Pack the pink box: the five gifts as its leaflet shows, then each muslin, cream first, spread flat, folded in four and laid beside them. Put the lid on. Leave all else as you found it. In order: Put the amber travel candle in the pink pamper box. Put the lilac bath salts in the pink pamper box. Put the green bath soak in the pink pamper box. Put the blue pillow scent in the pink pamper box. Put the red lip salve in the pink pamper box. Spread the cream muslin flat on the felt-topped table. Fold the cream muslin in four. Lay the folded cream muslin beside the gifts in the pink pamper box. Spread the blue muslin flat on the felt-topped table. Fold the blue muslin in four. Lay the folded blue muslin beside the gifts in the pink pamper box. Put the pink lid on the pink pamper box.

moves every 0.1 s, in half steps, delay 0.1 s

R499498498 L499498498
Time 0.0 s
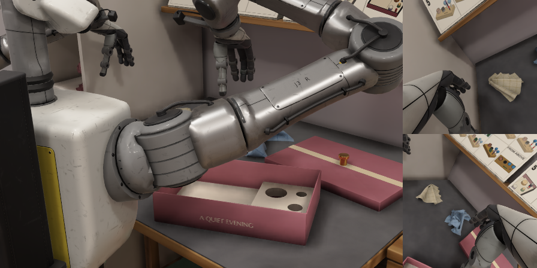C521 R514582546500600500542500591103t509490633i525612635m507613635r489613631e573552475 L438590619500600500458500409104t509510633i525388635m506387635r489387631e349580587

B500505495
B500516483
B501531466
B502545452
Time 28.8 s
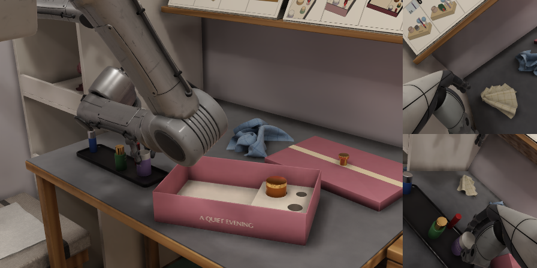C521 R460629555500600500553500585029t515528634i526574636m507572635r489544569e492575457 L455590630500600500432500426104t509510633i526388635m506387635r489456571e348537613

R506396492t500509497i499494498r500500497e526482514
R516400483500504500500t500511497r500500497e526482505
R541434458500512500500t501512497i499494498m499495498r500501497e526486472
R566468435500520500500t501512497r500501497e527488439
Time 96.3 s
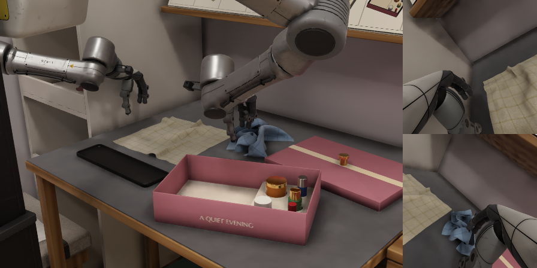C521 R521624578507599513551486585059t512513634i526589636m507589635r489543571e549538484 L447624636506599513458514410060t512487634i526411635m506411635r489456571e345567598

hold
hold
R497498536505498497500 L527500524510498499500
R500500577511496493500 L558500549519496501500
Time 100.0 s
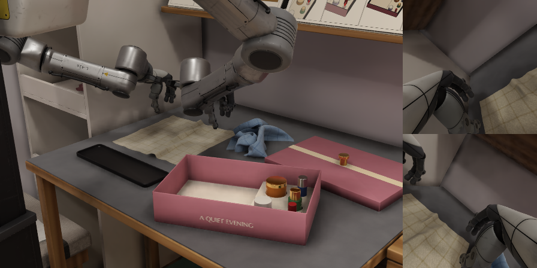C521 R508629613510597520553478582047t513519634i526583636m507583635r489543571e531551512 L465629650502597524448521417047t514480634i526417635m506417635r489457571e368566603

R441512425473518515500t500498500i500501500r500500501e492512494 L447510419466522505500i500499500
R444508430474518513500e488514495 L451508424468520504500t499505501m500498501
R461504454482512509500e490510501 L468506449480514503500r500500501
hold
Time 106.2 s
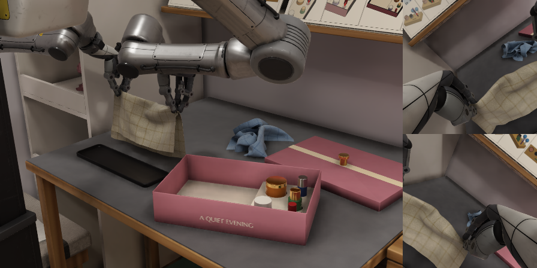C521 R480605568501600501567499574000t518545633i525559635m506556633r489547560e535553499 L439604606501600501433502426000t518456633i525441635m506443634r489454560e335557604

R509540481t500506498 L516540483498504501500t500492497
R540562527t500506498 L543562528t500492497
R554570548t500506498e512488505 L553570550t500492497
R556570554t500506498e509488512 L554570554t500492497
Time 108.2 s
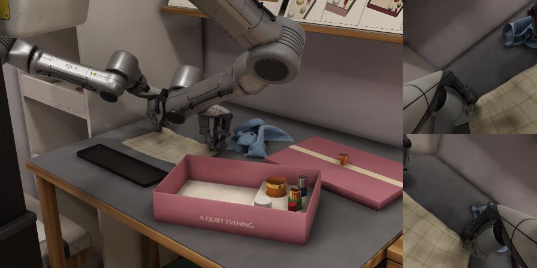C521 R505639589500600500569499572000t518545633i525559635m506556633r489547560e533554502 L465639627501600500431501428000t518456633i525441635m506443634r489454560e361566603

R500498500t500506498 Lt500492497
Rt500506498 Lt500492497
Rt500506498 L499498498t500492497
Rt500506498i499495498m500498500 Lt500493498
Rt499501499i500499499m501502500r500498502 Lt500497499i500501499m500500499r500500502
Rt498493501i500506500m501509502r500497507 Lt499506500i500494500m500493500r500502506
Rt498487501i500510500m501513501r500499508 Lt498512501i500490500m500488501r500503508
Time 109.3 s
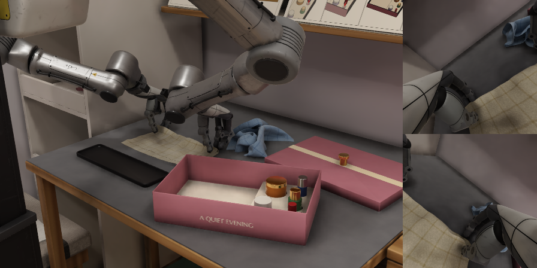C521 R505639589500600500569499572020t516533634i525569636m507569635r489543571e533554502 L465639627501600500431501428021t516468634i525431635m506430635r489456570e361566603

hold
hold
R498494499 L499494498
R498474499 L499474498
R500450500 L498450499
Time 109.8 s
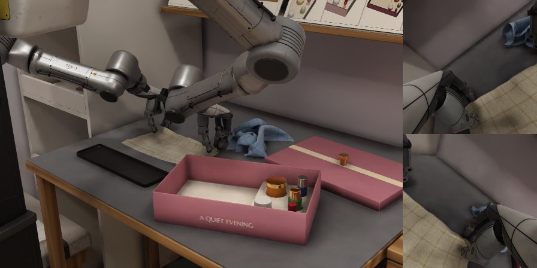C521 R504638589501600500569499572021t515532634i525569636m507569636r489543572e533554502 L465638627501600500431501428023t515469634i525430636m506430635r489456571e361566603

R499438498e521474503 L498438499e495476526
R497440490t500499500i500501500m500501500e523472500 L495438495t500502501i500498500m500498500e492474525
R495452458501492498500t499496500i500505500m500505500e529476470 L477444485503500497500t499505500i500494500m500494500e473484513
R493464419505486497500t499492500i500508500m500508500e535478435 L458450474507500494500t499508500i500491500m500491500
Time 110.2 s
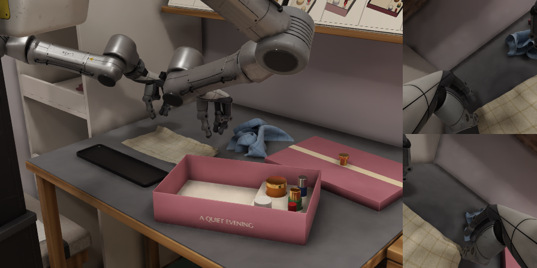C521 R504626588501600501569499573022t515531634i525570636m507570636r489543572e537550502 L464626627501600501431501428025t515470634i525429636m506429635r489456571e359562607

R491470395507482496500t498490500i500510500m500510500e538476416 L447452464508500492500t498510500i500490500m500489500
R490472391505480497500t498489500i500511500m500511500e533472413 L445450463508502492500t498511500i500489500m500489500
R492474392505480497500t498489500i500511500m500511500e528470412 L445454465509500494500t498512500i500489500m500489500
R493474396505480497500t499491500i500509500m500509500e524466411 L449458470509500494500
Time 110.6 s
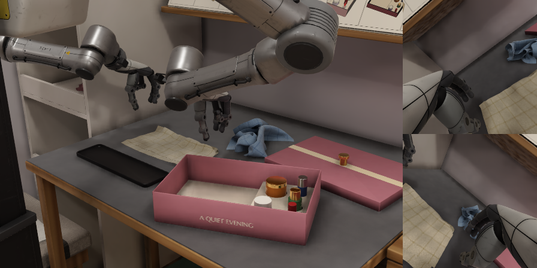C521 R503620567503600506558493581046t513520634i525582636m507582636r489543572e545545486 L454616620507600507431510428049t513482634i525416636m507416635r489456571e346560606

R493474394505480497500e522462409 L468474482
R490474393503480497500e517458409 L488490493
R491474395503482497500e515452409 L497500497
R492476401505482497500e509450415 L499500498500500500500
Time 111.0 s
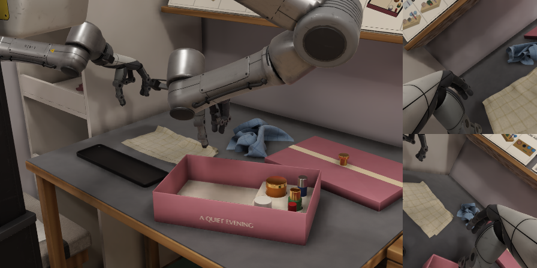C521 R502614546505599510546488588060t512513634i525589636m507589636r489543572e549537466 L449611617510599510431514429062t512488634i525411636m507410635r489456571e338559604

R493484436
R495494474500494500500
hold
hold
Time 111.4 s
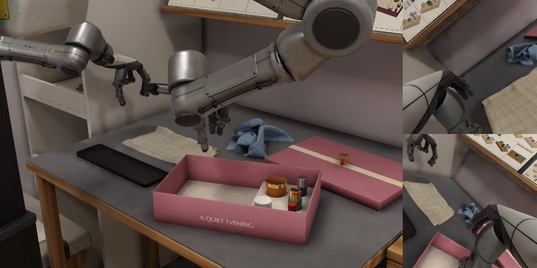C521 R501611535506599513540486591060t512513634i525589636m507589636r489543572e551530455 L449611617510599510431514429062t512488634i525411636m507410635r489456571e338559604

R498500499 Le498506494
Le496530462
Le497556426
Le504568404
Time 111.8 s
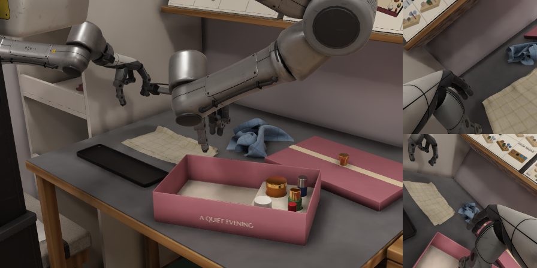C521 R501611535506599512540486591060t512513634i525589636m507589636r489543572e551530455 L449611617509599510431514429062t512488634i525411636m507410635r489456571e338562601

Le512570396
Le521566391
Le532560388
Le542552385
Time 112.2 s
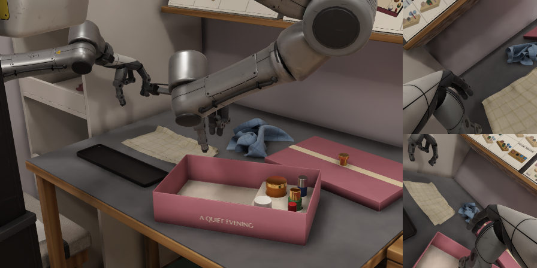C521 R501611535506599512540486591060t512513634i525589636m507589636r489543572e551530455 L449611617510599509431513429062t512488634i525411636m507410635r489456571e340575580

L498498499e552546385
Le561538387
Le554524413
hold
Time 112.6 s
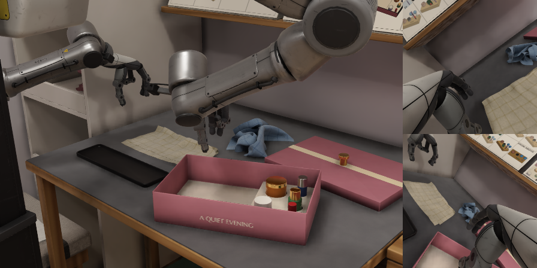C521 R501611535506599512540486591060t512513634i525589636m507589636r489543572e551530455 L449611617510599509431513429062t512488634i525411636m507410635r489456571e350585557

hold
hold
hold
hold
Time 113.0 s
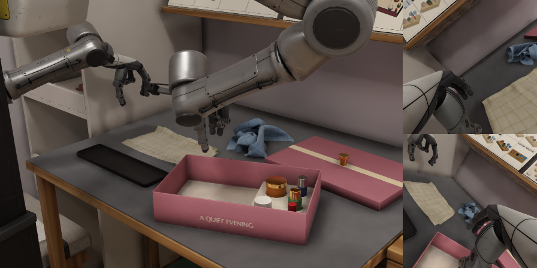C521 R501611535506599512540486591060t512513634i525589636m507589636r489543572e551530455 L449611617509599510431514429062t512488634i525411636m507410635r489456571e353586552

Re484516471
Re463536439
Re449546425
Re443548426
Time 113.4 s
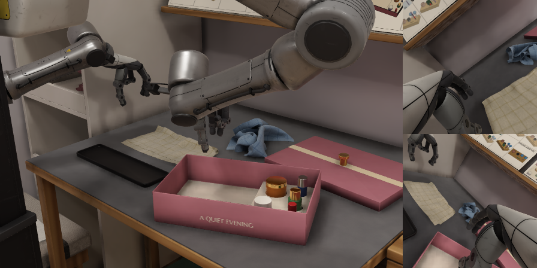C521 R501612535505599512540487591060t512513634i525589636m507589636r489543572e547533449 L449611617509599510431514429062t512488634i525411636m507410635r489456571e353586552

Re436550430
Re426554433
Re419554435
Re409556439
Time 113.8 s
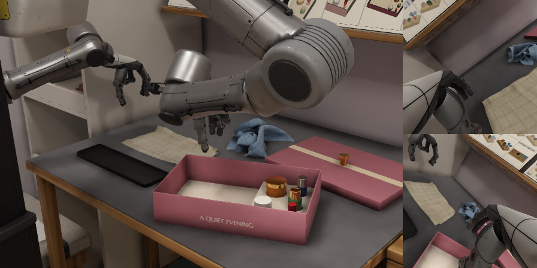C521 R501611535505599512540487591060t512513634i525589636m507589636r489543572e535543434 L449611617509599510431514429062t512488634i525411636m507410635r489456571e353586552

Re401558446
Re393560454
Re386558462
Re381558472
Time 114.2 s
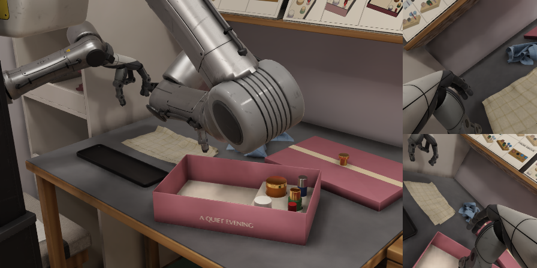C521 R501611535505599512540487591060t512513634i525589636m507589636r489543572e516555423 L449611617509599510431514429062t512488634i525411636m507410635r489456571e353586552

Re375556481
Re370552493
Re369548504
Re368544516
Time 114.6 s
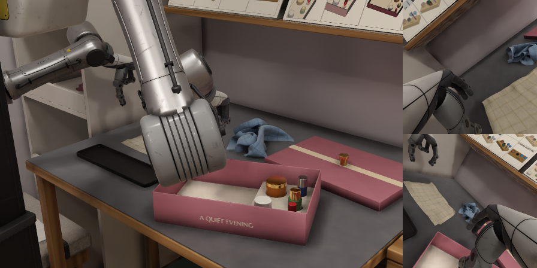C521 R501611535505599512539487591060t512513634i525589636m507589636r489543572e491566418 L449611617509599510431514429062t512488634i525411636m507410635r489456571e353586552

Re367540529
Re373532538
Re416520528
hold
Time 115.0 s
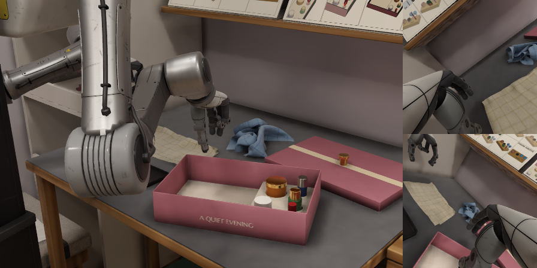C521 R501611535505599513540486591060t512513634i525589636m507589636r489543572e464574423 L449611617509599510431514429062t512488634i525411636m507410635r489456571e353586552

hold
hold
hold
B498499498
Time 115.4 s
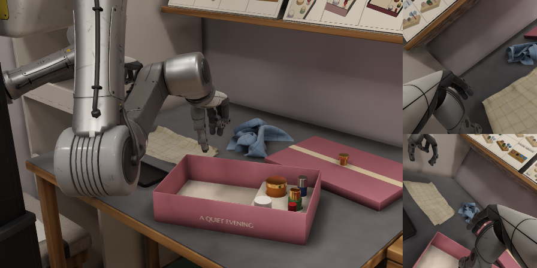C521 R501611535506599513540486591060t512513634i525589636m507589636r489543572e460574425 L449611617509599510431514429062t512488634i525411636m507410635r489456571e353586552

B488495490
B474490477
B460485466
B451481459
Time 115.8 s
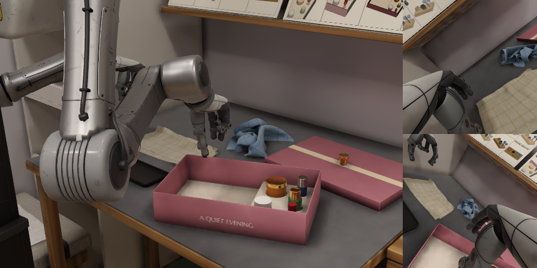C521 R501612525506599511544487589060t512513634i525589636m507589636r489543572e457574417 L452612609510599509428513432062t512488634i525411636m507410635r489456571e354586548

R499498490 B449480457
B454482460
B465487469
B480492482
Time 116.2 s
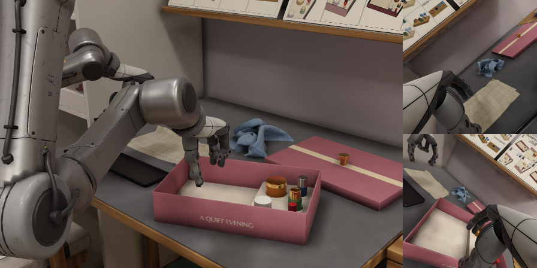C521 R499611490508599512554486583060t512513634i525589636m507589636r489543572e443574391 L460610579511599509421514441062t512488634i525411636m507410635r489456571e356586533

hold
hold
hold
hold
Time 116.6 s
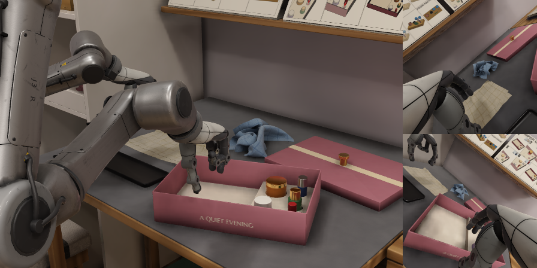C521 R499612487508599511555486582060t512513634i525589636m507589636r489543572e438575385 L462612577511599508420514442062t512488634i525411636m507410635r489456571e356586529

hold
hold
hold
hold
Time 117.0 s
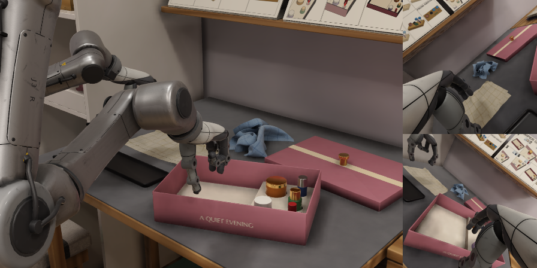C521 R498611486508599511555486582060t512513634i525589636m507589636r489543572e438574385 L461611576511599508420514442062t512488634i525411636m507410635r489456571e356586529

R486502541498486501500 L507508513501516502500
R471506580498470501500 L514516523501530504500
R466506600496464499500 L519520532499538504500
R464506600496464499500 L519518534499538502500
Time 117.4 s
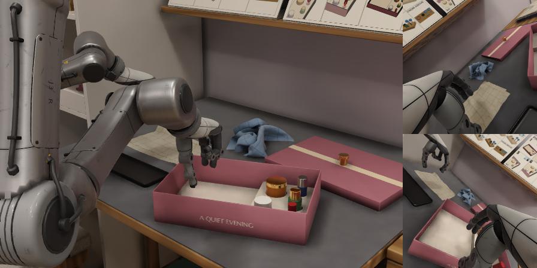C521 R495612497506599511544487589060t512513634i525589636m507589636r489543572e444577389 L464614579510599507412512454062t512488634i525411636m507410635r489456571e355585536

R464506600496462501500 L519518532499538502500
R464506598496462501500 L518516530501538502500
R466506598496464501500 L518516528501538502500
R466504598498464501500 L518518530499538502500
